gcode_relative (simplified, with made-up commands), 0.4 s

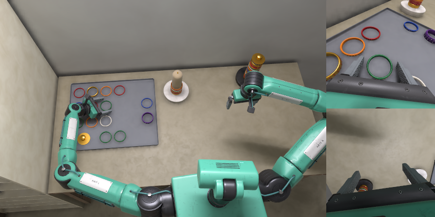R 451 -217 1071, 0 0 -100, 0 100 0, 110. L 686 448 779, 35 -74 -58, -90 -43 0, 84. Base. Camera -56 220 2281, 41 -6 -91, -15 -99 0

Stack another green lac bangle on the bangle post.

T1 G91 G1 X-0.1 Y-0.3 Z0.0
T2 G91 G1 X-0.2 Y-0.3 Z-0.8 A-0.2 B0.0 C0.0 S56.4
